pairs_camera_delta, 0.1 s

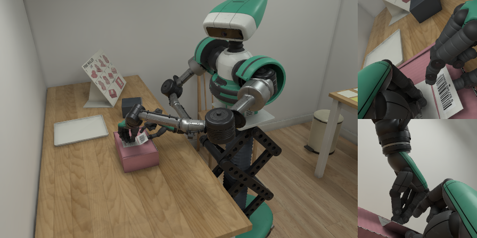R -153 66 1272, -85 53 -4, -46 -77 -43, 13, tips 14 27 124, 15 64 125, 7 44 70, -10 41 62, -22 40 56. L -203 91 1257, -3 84 54, 46 49 -74, 0, tips 11 -48 120, 19 -48 124, 2 -50 124, -13 -51 122, -28 -53 109. Base. Camera 1605, -2 -88 -47

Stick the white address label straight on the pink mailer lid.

R: position x=+9 y=-2 z=+2 rotation rx=+0.0 ry=+0.0 rz=-0.1 grip=+1 thumb thumb_x=+2 thumb_y=-1 thumb_z=+0 index index_x=+0 index_y=-1 index_z=+0 middle middle_x=+0 middle_y=+0 middle_z=+2 ring ring_x=+0 ring_y=+0 ring_z=+2 little little_x=+0 little_y=+0 little_z=+2 | L: position x=+0 y=+7 z=+3 rotation rx=-0.1 ry=+0.3 rz=-0.5 grip=+1 thumb thumb_x=+2 thumb_y=+2 thumb_z=-1 index index_x=+4 index_y=+0 index_z=+1 middle middle_x=+1 middle_y=+0 middle_z=+1 little little_x=+0 little_y=+0 little_z=+0 | base forward=+0 left=+0 turn_left=+0.0
